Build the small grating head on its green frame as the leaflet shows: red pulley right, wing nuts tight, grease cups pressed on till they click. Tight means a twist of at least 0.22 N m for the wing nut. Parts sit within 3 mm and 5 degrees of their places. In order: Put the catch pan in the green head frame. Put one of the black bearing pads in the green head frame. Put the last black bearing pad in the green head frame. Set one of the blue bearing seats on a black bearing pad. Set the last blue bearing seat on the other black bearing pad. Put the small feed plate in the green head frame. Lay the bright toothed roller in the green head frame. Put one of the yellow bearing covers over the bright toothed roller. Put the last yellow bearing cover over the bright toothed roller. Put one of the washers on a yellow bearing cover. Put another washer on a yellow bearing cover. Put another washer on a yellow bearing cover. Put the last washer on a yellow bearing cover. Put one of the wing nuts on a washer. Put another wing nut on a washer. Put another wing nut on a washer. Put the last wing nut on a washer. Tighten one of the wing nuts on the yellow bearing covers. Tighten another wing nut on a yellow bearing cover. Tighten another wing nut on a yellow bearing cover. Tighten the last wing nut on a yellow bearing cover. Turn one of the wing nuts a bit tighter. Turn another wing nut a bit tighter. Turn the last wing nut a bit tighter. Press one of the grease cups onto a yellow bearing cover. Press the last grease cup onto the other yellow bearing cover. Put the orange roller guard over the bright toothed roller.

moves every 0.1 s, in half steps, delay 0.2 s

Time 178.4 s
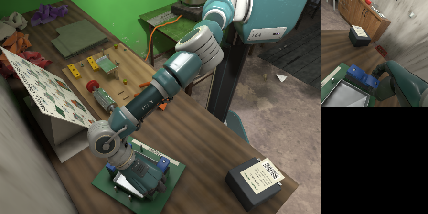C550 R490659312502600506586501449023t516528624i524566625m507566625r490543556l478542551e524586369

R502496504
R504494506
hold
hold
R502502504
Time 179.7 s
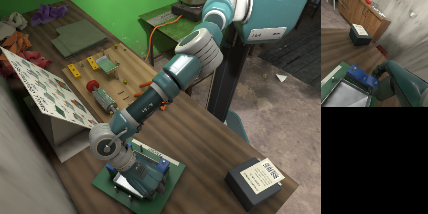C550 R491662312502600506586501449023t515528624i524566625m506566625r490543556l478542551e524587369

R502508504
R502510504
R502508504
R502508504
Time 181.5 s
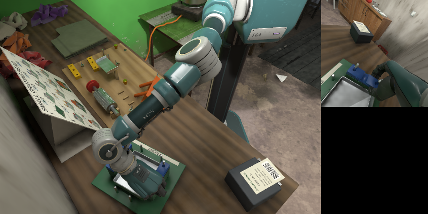C550 R491668312503600505586501449023t515528624i524566625m506566625r490543556l478542551e524593369

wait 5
Rt502515496i498492498m500494498
Rt501506499i499497500m500498500
Rt500499500i500501500m500501500
Rt500499500
Rt500498500i501502500m500502500
Rt500498500i500502500m500502500
Rt500495500i500505500m500505500r500499501l500500501
Ri500505500m500505500r500498504l500498504
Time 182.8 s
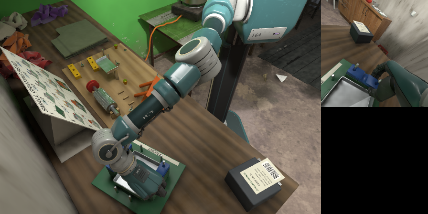C550 R491668312503600506586501449028t515525624i524568625m506568625r490543556l478542551e524593369

Ri500504500l500499503
Rr500498507l501498505
Rl501500503
R502492504i499500500r500500504l500500503
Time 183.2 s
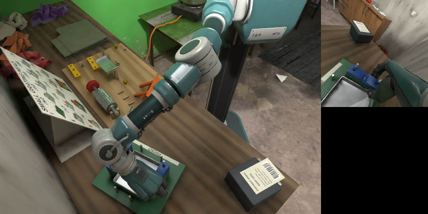C550 R491668312503600506586501449037t515521624i524573625m506573625r490541559l478540554e524593369

R502486504r500500502l500500502
R504472504r500500502
R504460504l500500501
R504470504l500500501
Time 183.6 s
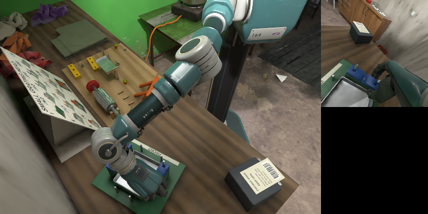C550 R490666312503600506586501449038t515521624i524573625m506573625r490540564l478540558e525592369

R502488504
Rl501499501
hold
R502494504t500498500i500502500m500502500
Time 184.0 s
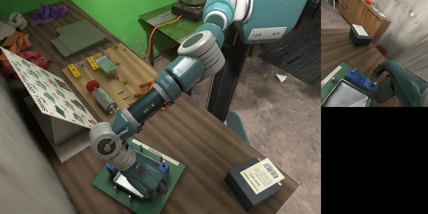C550 R491661312503600506586501449038t515521624i523573625m506573625r490540566l478540559e526589368

R496466518500508500500t500492500i500508500m500508500
R489434536498516500500t500487500i500513500m500513500
R478428571498526500500t500483500i500517500m500517500
R465442605498534498500
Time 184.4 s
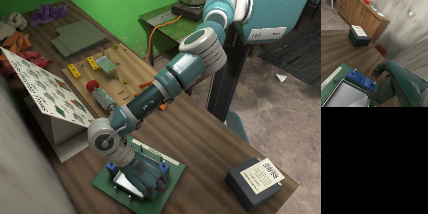C550 R489657314503600506584501446046t515517624i523578626m506578625r490540566l479539559e527586368

R453460625498540498500
R449472631498544500500
R451482633498546500500
R451488633498548500500
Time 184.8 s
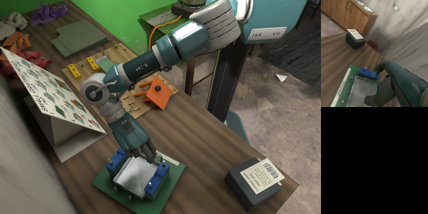C550 R481646336505600502567498426075t515502624i523592626m506592625r490540566l479539559e531569371

R451492633496550500500
R449494633496552500500
R451496633498554500500
R451498633498554500500
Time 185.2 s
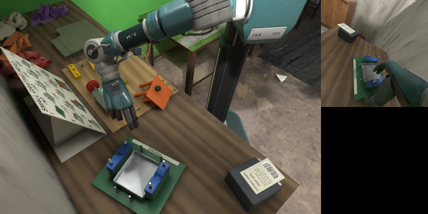C550 R470644364505600497536495407076t515502624i523592626m506592625r490540566l479539559e527560376

R453500633498554502500
R451500633498554502500
R451502633498552502500
R453506633498552502500
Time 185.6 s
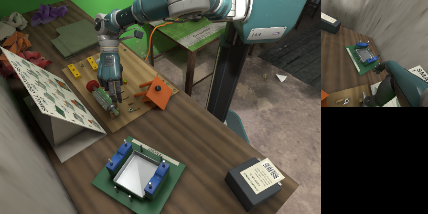C550 R459644393503600493496493400076t515502624i523592626m506592625r490540566l479539559e516557383

R453508631498552504500
R453510631498550504500
R453516631498546504500
R453524629500544504500
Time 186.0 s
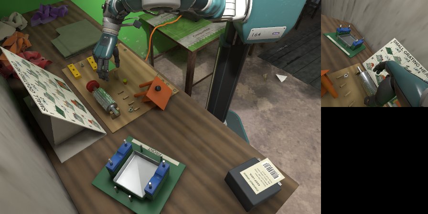C550 R448645421498599490458490410076t515502624i523592626m506592625r490540566l479539559e501558394

R455540623500540504500
R459556611500536504500
R472568577500528502500
R487570538500520502500
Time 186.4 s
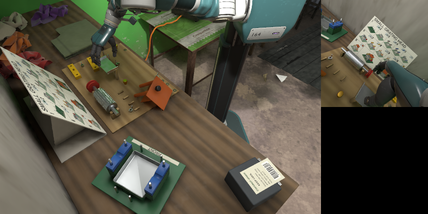C550 R438652448493599491432488427076t515502624i523592626m506592625r490540566l479539559e485565408

R498546510
R502516500
hold
hold
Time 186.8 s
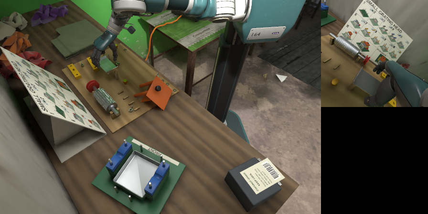C550 R434664456491599491424487436076t515502624i523592626m506592625r490540566l479539559e478572417

hold
R502500500500502500500
R500500498
R500498496500500500500
hold
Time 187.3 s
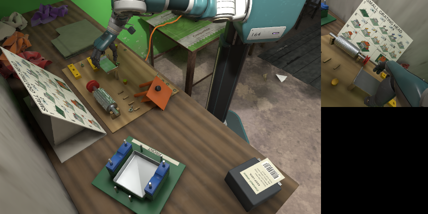C550 R434664456491599492424487436076t515502624i523592626m506592625r490540566l479539559e478572417

hold
hold
R502514500
R502526500502502500500
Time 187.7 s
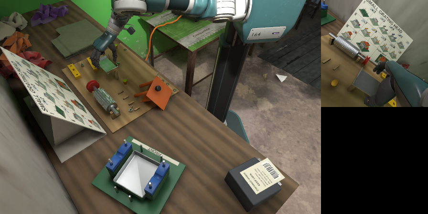C550 R434664455491599492424487436076t515502624i523592626m506592625r490540566l479539559e478572417

R502530500
R502524500
R504520500
R502516500
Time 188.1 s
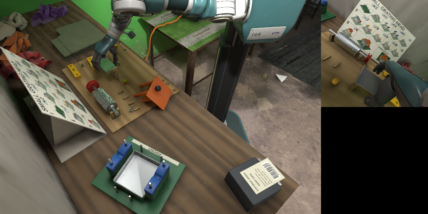C550 R434669455491599493423488437076t515502624i523592626m506592625r490540566l479539559e477573418

R502508500
hold
hold
hold
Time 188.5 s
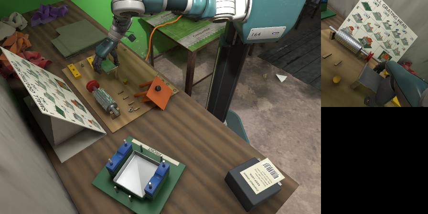C550 R434672455491599493423488437076t515502624i523592626m506592625r490540566l479539559e476575420

Rt500504500i500498500m500497500
Rt500506500i500496500m500495500
Ri500496500m500495500
Rt500505500i500496500m500495500
Rt500505500i500496500m500495500
Rt500505500i500496500m500495500
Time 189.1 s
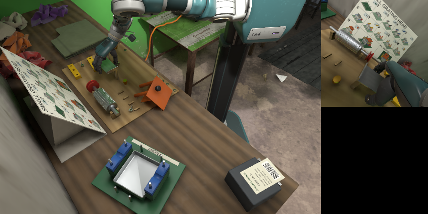C550 R434672455491599493423488437067t515507624i523589625m506588625r490540566l479539559e476575420

Rt500505500i500495500m500495500
Rt500504500i500495500m500495500
Rt500504500i500495500m500495500
Rt500504500i500495500m500495500
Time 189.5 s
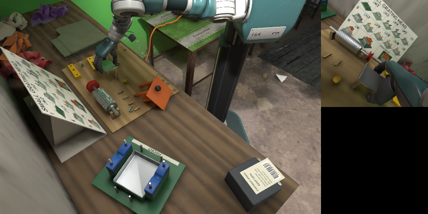C550 R434672455491599493423488437055t515512624i523583625m506582625r490540566l479539559e476575420

Rt500504500i500495500m500495500
Rt500504500i500495500m500495500
Rt500504500i500495500m500495500
Rt500504500i500495500m500495500
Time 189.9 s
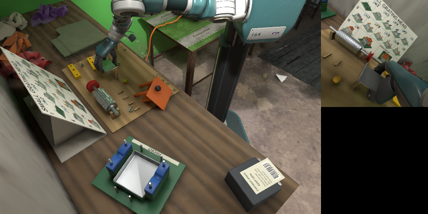C550 R434672455491599493423488437045t515517624i523577626m506575625r490540566l479539559e476575420

Rt500499500i501500500m500495500
Rm500495500
Rm500495500
Rm500495500
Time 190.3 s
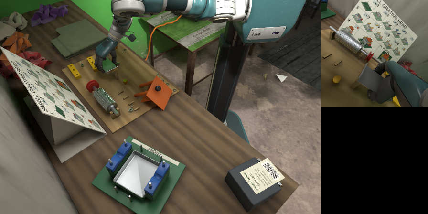C550 R434672455491599493423488437040t515518624i524575626m506569625r490540566l479539559e476575420

Rt500504499i499497499m500498499
Rt501512499i499494499m500496498r500500498l500501498
Rt501518497i499491499m500494497r500500497l500500497
Rt501517497i499492499m500493497l501500497
Rt501516497i499491499m499491497r500500497l501500498
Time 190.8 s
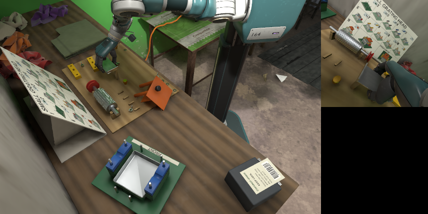C550 R434672455491599493423488437035t515520624i524574625m506566625r490540565l479539558e476575420

Rr500500497l501501498
Rt501514498l500500498
R502498500m500492498r500500497l500500498
hold
R502494500t500515497r499500497l500501498
R502478500
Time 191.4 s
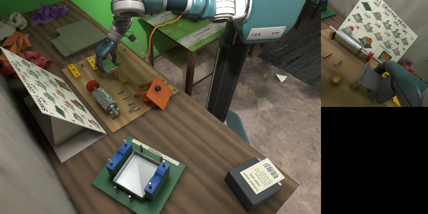C550 R434672455491599493423488437033t515521624i524573625m506566625r491540560l479539554e476575420

R502458500
R502448500500500500500r500501499l500501499
R502446500e513490476
R502446500
